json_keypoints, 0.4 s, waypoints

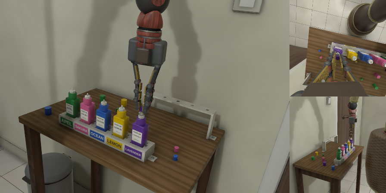R 532 -238 165, 0 0 -100, -51 86 0, 11. Base. Camera 110 -671 433, 65 66 -38, 73 -68 9
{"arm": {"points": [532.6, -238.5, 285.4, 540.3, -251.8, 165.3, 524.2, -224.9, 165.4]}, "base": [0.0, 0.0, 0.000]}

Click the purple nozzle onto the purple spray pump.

{"arm": {"points": [531.2, -237.8, 276.7, 534.7, -250.7, 156.7, 528.1, -224.9, 156.7]}}
